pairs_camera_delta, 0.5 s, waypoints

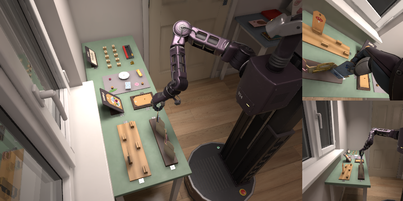R 39 46 1133, 2 66 75, -100 -2 5, 0, tips 13 35 104, 18 45 103, 3 44 103, -11 57 103, -24 59 92. Base. Camera 1056, 0 -65 -76

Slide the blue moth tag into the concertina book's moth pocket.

position x=-3 y=+25 z=+29 rotation rx=-0.4 ry=+2.1 rz=-1.8 thumb thumb_x=-1 thumb_y=+10 thumb_z=-4 index index_x=+0 index_y=-5 index_z=-3 middle middle_x=+0 middle_y=-4 middle_z=-2 ring ring_x=+0 ring_y=+1 ring_z=+0 little little_x=+0 little_y=+1 little_z=+0 | base forward=+0 left=+0 turn_left=+0.0
